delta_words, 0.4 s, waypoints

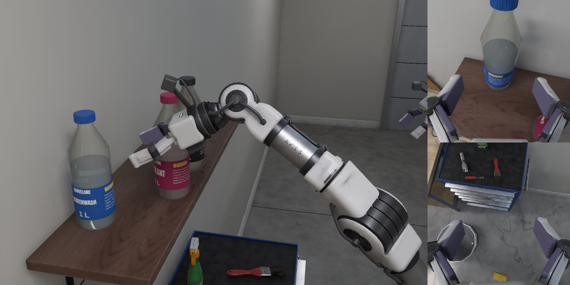R 634 511 1348, -64 77 5, 4 -3 100, 96. L -148 335 777, -90 44 2, 2 -1 100, 96. Camera 2068, 0 38 93, 100 0 0

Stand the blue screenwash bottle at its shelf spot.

R right 0 tipaway 0 L left 105 down 48 away 5 tipleft 16
